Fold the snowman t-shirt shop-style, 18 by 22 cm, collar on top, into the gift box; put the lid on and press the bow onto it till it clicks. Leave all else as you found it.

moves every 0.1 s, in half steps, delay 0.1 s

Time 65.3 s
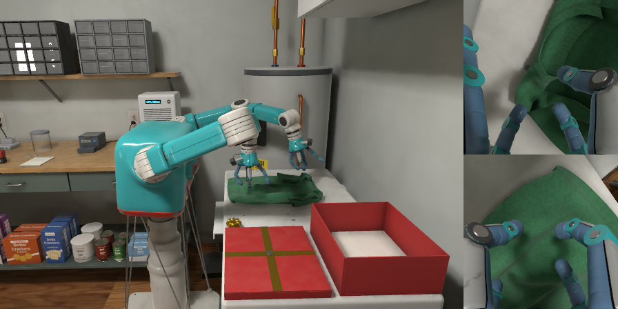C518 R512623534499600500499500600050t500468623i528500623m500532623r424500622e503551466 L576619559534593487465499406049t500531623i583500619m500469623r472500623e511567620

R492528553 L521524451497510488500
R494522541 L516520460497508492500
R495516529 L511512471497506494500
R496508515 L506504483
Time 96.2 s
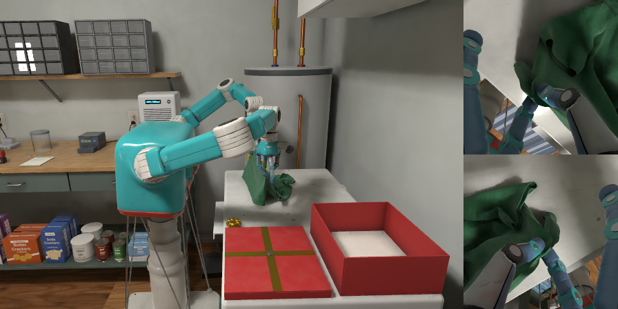C518 R529604515500600500400500495000t500496624i575500622m500509624r424500622e497552449 L522603582500600500599500512000t500504624i575500622m500491624r425500622e494541649

R474454499500504500500 L501456508500514500500
R480464498500504500500 L501464506500512500500e488486501
R484472500500504500500 L498472504500508500500m500545444
R488482499 L498482504
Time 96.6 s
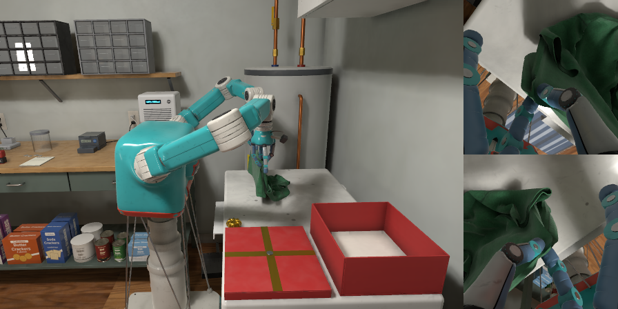C518 R524595514500600500400500498000t500496624i575500622m500509624r424500622e495549448 L523595584500600500600500503000t500504624i575500622m500491624r425500622e491538649

L498492502500502500500
R498496500
hold
hold
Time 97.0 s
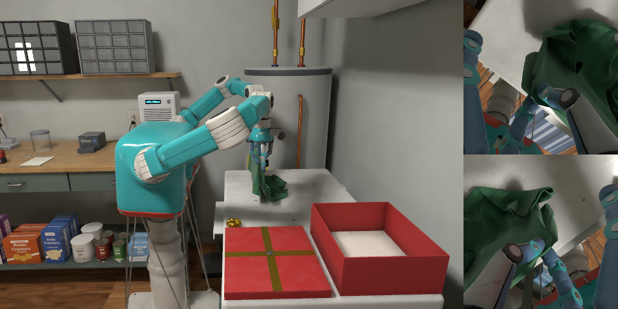C518 R523594514500600500400500499000t500496624i575500622m500509624r424500622e495549448 L523594584500600500600500501000t500504624i575500622m500491624r425500622e491538650

hold
hold
hold
hold
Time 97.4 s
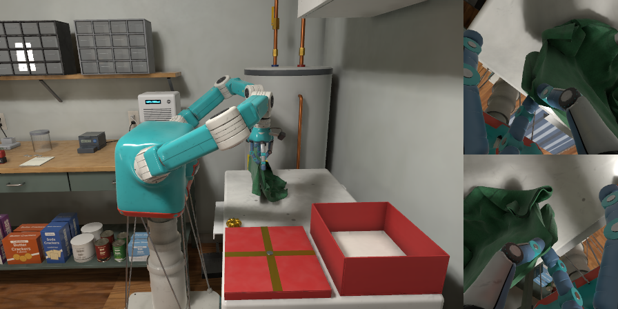C518 R523594514500600500400500499000t500496624i575500622m500509624r424500622e495549448 L523594584500600500600500501000t500504624i575500622m500491624r425500622e491538650

hold
hold
hold
hold
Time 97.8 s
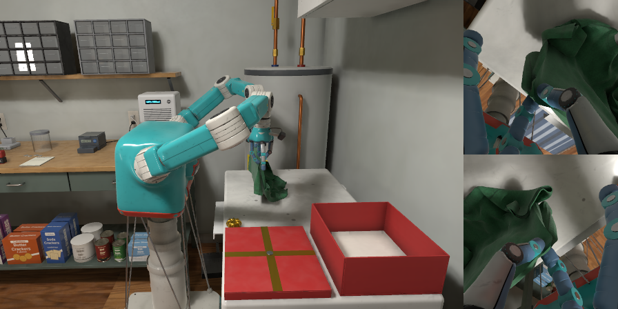C518 R523594514500600500400500499000t500496624i575500622m500509624r424500622e495549448 L523594584500600500600500501000t500504624i575500622m500491624r425500622e491538650

hold
hold
hold
hold
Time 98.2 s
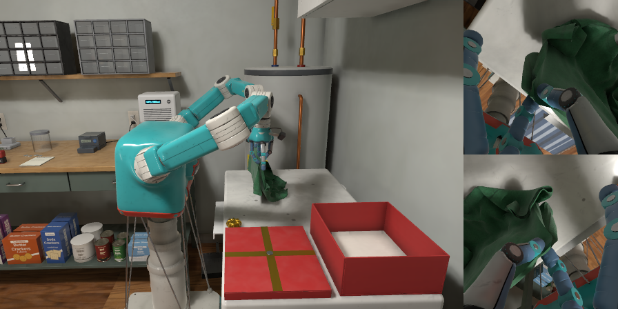C518 R523594514500600500400500499000t500496624i575500622m500509624r424500622e495549448 L523594584500600500600500501000t500504624i575500622m500491624r425500622e491538650

R498494500500502498500 L498494500500500498500
R500480500500502496500 L498480500500500496500
R500464500501500492500 L500464502501500492500
R502446500501500488500 L502446504501500488500
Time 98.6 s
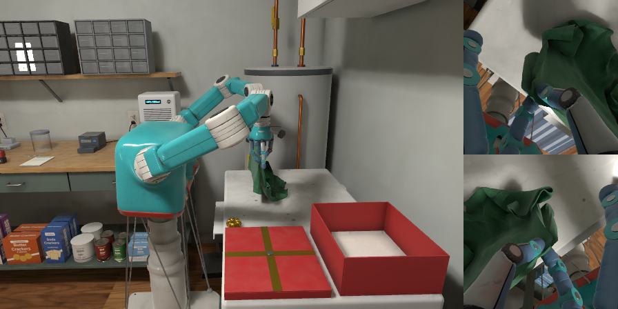C518 R524590515503600501400503500000t500496624i575500622m500509624r424500622e494547448 L523590584503600500600497501000t500504624i575500622m500491624r425500622e490537650

R506436499500500486500 L506434503500500486500
R510434501500500484500e485468510 L510434503500500484500
R514436500498500484500e485470510 L514438502500500484500
R518440500498500484500e489476509 L516440502500500484500
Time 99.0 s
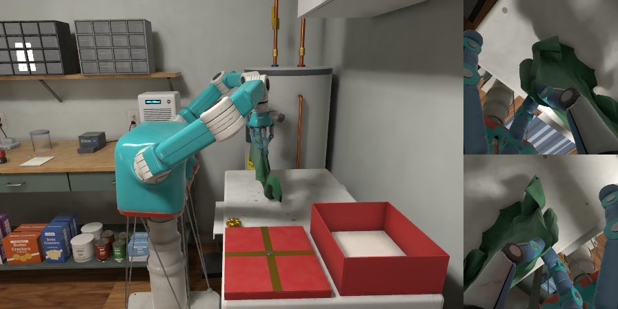C518 R527577515514599500401514500000t500496624i575500622m500509624r424500622e491541450 L526577585514599500599486501000t500504624i575500622m500491624r425500622e486532649

R520446500500500484500e491482509 L519446504500500484500
R522452500500500482500e491484507 L522452502500500484500
R522458500500500482500e493486509 L524456501500500484500
R524462501500500484500 L524462501500500482500
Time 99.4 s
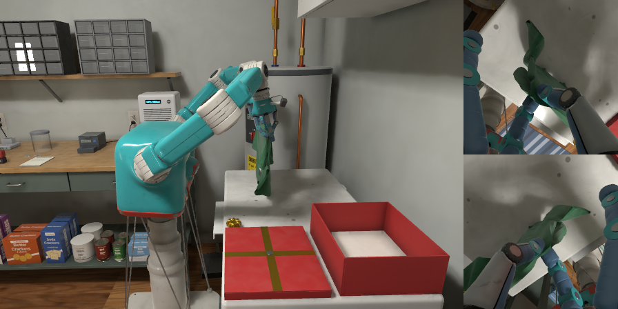C518 R532567515527596500404527500000t500496624i575500622m500509624r424500622e489537452 L532567585525597500597475501000t500504624i575500622m500491624r425500622e484529648

R528468501500500484500 L526468501500500482500
R532472501500500482500 L532472501500500482500
R538476500500500482500 L538476500500500482500
R544478499500500482500 L544478501500500482500
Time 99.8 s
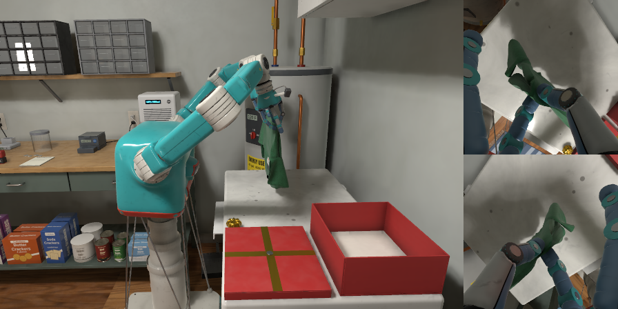C518 R540561515538592501408538499000t500496624i575500622m500509624r424500622e489536454 L539561585538592500592462501000t500504624i575500622m500491624r425500622e483528647

R550478499500500482500 L550478501500500482500
R554480500500500482500 L554478500500500482500
R556482500500500482500e507498513 L556482500500500482500
R558484500500500482500e507500513 L559484502500500482500
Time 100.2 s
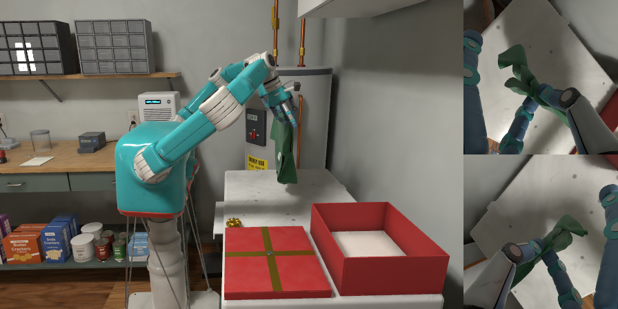C518 R552557515550587501413550499000t500496624i575500622m500509624r424500622e491537456 L552557585550587500587450501000t500504624i575500622m500491624r425500622e486529644

R558486500500500482500e509504513 L559486502500500482500
R558492500500500482500 L558490500500500482500
R556494500500500482500 L556494500500500482500
R552496500500500482500 L552496500500500484500
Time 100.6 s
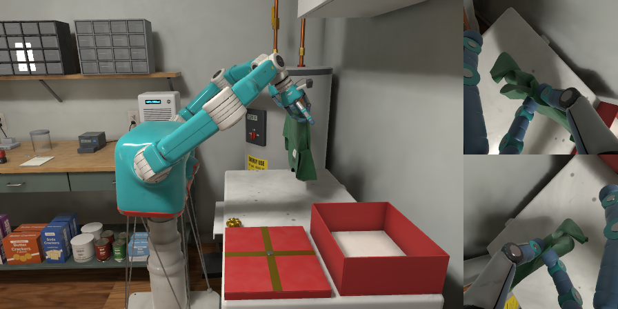C518 R565555515561579501421561499000t500496624i575500622m500509624r424500622e493538460 L565555585561580500580439501000t500504624i575500622m500491624r425500622e489531641

R552496498500500484500 L552496500500500484500
R552498498500500484500 L552496500500500484500
R552498500500502484500 L552498500500500484500
R552498500500502484500 L553498502500500484500
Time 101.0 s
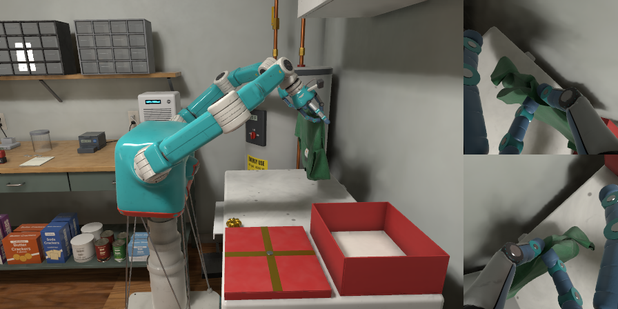C518 R578555515570572501428570500000t500496624i575500622m500509624r424500622e496541462 L577555586569572500572431501000t500504624i575500622m500491624r425500622e492533638

R552498500500500484500 L552498500500500484500
R552500498500500484500 L552498500500498484500
R552500498500500484500e512510519 L552500500500500484500e514512478
R554500500498500484500e513510523 L554500500500500484500
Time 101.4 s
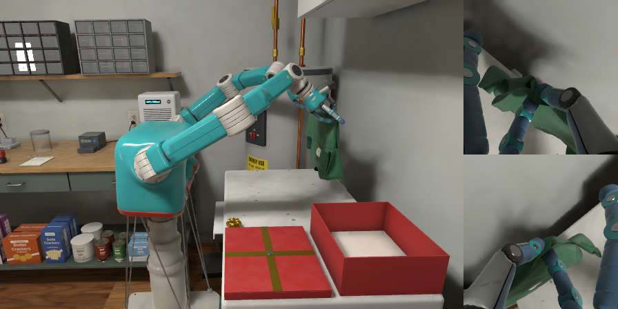C518 R590556515577564501436577500000t500496624i575500622m500509624r424500622e499544466 L589556586577564501564423501000t500504624i575500622m500491624r425500622e496537633

R552498500498500484500 L552498500500500484500
R548500499500500486500 L548500501498500486500
R544502499501500488500 L544502501499500488500
R534500500501500490500 L534500500501500490500
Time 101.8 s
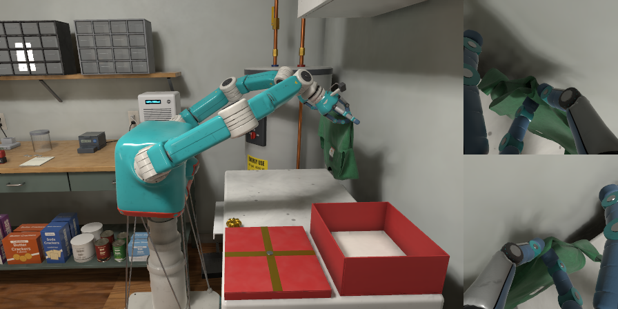C518 R601556515583556501444583500000t500496624i575500622m500509624r424500622e503547471 L601556586583556500556417501000t500504624i575500622m500491624r425500622e499541629

R522498500499500492500 L522498502501500492500
R510496499 L510496501
hold
hold
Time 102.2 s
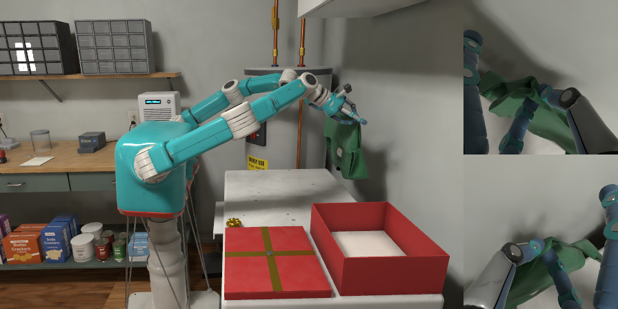C518 R605556515585553501447585499000t500496624i575500622m500509624r424500622e504549474 L604556586585553500553415501000t500504624i575500622m500491624r425500622e501542627

hold
hold
hold
hold
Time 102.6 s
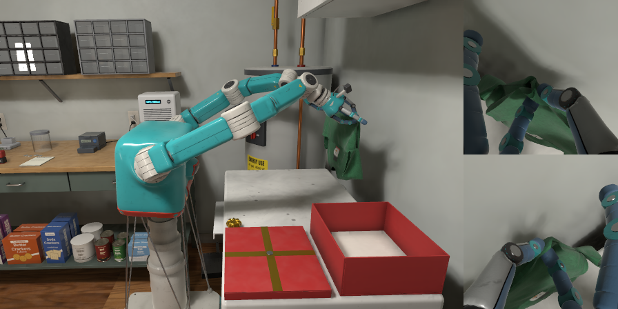C518 R605556515585553501447585499000t500496624i575500622m500509624r424500622e504549473 L604556586585553500553415501000t500504624i575500622m500491624r425500622e501542627

hold
hold
hold
hold
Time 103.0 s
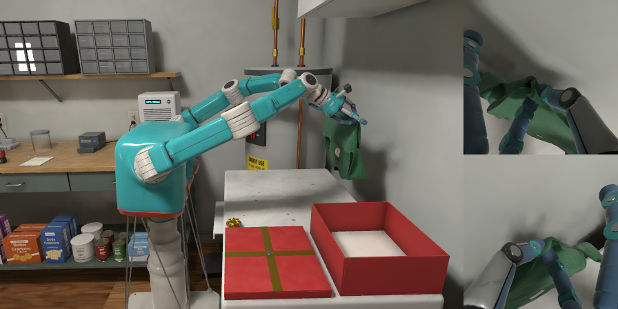C518 R605556515585553501447585499000t500496624i575500622m500509624r424500622e504549473 L604556586585553500553415501000t500504624i575500622m500491624r425500622e501542627

hold
hold
hold
hold
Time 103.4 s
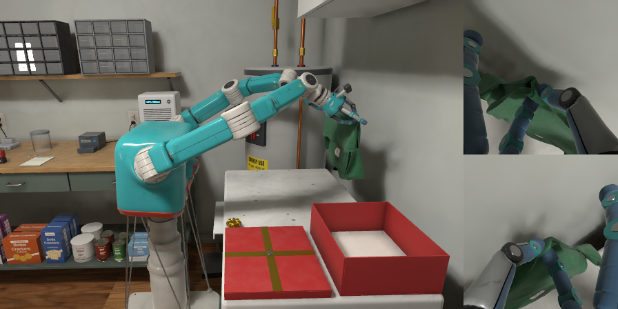C518 R605556515585553501447585499000t500496624i575500622m500509624r424500622e504549473 L604556586585553500553415501000t500504624i575500622m500491624r425500622e501542627

hold
hold
hold
hold
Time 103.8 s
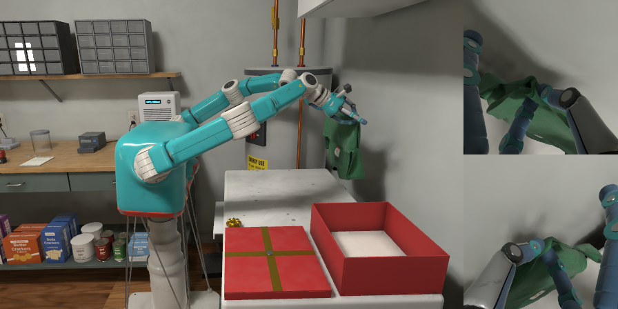C518 R605556515585553501447585499000t500496624i575500622m500509624r424500622e504549473 L604556586585553500553415501000t500504624i575500622m500491624r425500622e501542627

hold
hold
hold
hold
hold
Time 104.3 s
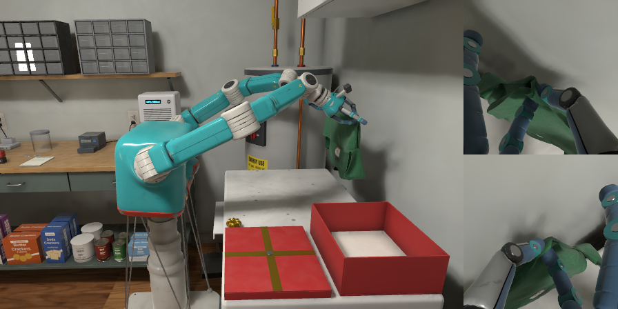C518 R605556515585553501447585499000t500496624i575500622m500509624r424500622e504549473 L604556586585553500553415501000t500504624i575500622m500491624r425500622e501542627

hold
hold
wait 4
R488506499500500504500 L488508499500500504500
R478518500501500510500 L478518500499500510500
